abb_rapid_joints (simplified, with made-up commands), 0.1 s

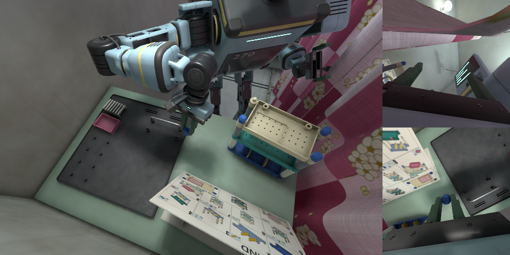R joints 140 69 -96 127 -91 104 -77, 418 -359 221, 22 -25 -94, -74 -67 0, 22. L joints -24 4 3 143 -12 51 105, 253 223 224, 55 -24 80, -81 9 58, 110. Torso joints 428. Base. Camera 682 -383 741, -45 6 -89, 20 98 -3
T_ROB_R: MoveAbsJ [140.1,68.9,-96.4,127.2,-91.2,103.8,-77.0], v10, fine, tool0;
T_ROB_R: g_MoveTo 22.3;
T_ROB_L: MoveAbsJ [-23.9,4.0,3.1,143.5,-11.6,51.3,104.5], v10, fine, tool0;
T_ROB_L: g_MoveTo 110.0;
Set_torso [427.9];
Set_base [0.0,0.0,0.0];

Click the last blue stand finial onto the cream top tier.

T_ROB_R: MoveAbsJ [142.7,60.6,-94.9,128.2,-84.8,105.1,-68.2], v400, fine, tool0;
T_ROB_R: g_MoveTo 0.0;
T_ROB_L: MoveAbsJ [-23.9,4.1,3.2,143.5,-11.6,51.3,104.5], v10, fine, tool0;
